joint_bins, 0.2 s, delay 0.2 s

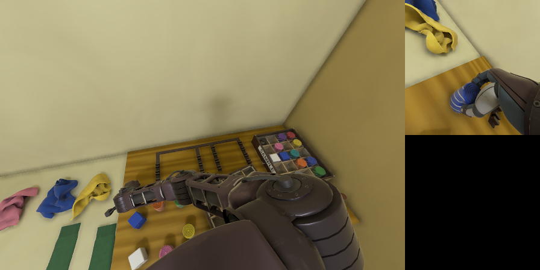R joints 39 -12 -85 49 1 -62 86, 466 152 869, 0 0 -100, 100 -3 0, 38, tips 12 14 105, 20 66 106, 5 65 105, -8 34 53, -18 33 47. Torso joints 866. Base. Camera 116 -40 1587, 54 -33 -78, -52 -85 0

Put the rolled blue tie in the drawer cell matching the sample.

131 136 132 152 132 111 123 107 128 128 128 128 127 128 128 128 128 128 128 128 128 128 128 128 128 128 128
